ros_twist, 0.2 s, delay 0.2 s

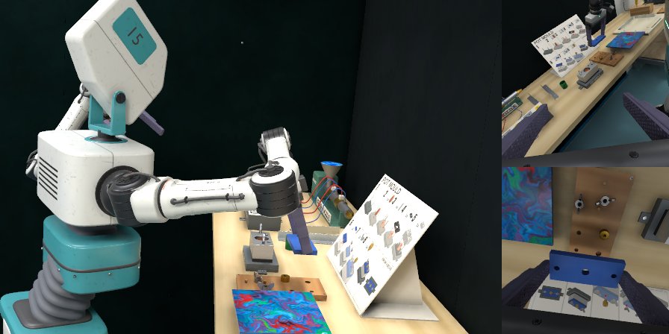R 483 -276 1041, 30 -16 -94, 46 89 0, 119. L 314 341 1199, 42 -77 -48, -91 -35 -22, 128. Base. Camera -412 -1364 1493, 54 82 -19, 84 -54 8

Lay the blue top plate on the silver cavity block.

right_twist: {linear: {x: 0.031, y: 0.226, z: 0.024}, angular: {x: 0.00, y: 0.00, z: 0.00}}
right_gripper: {position: 0.109}
left_twist: {linear: {x: 0.000, y: 0.000, z: 0.000}, angular: {x: 0.00, y: 0.00, z: 0.00}}
left_gripper: {position: 0.128}
cmd_vel: {linear: {x: 0.000, y: 0.000}, angular: {z: 0.00}}
